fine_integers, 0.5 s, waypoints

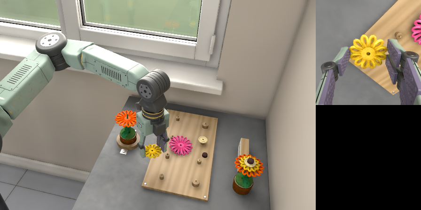R 686 123 102, 1 0 -100, 86 50 1, 57. Base. Camera 664 -531 822, 4 77 -64, 100 -2 4
68597,12326,10197,15577,27136,77,5664,0,0,0

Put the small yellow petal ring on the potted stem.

62763,21435,16197,15527,27319,-1,5101,-1,-1,-1
